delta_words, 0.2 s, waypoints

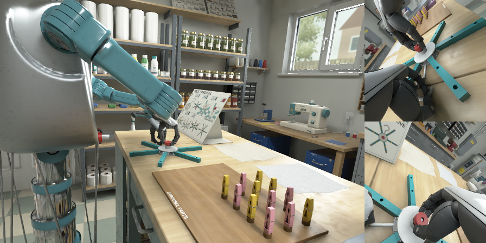R -49 265 910, -1 100 0, 97 1 -24, 25, tips 15 26 124, 24 66 125, 7 67 125. L -104 321 1031, 0 100 0, -79 0 62, 0, tips 19 -36 106, 22 -53 108, 7 -44 63. Base. Camera 316, 1 19 98, 100 -5 0

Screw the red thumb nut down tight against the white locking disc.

R right 0 ccw 41 open 6t500496500i500504500m500504500 L right 0 tipaway 0t500496499i499507495m500501501 B500500500
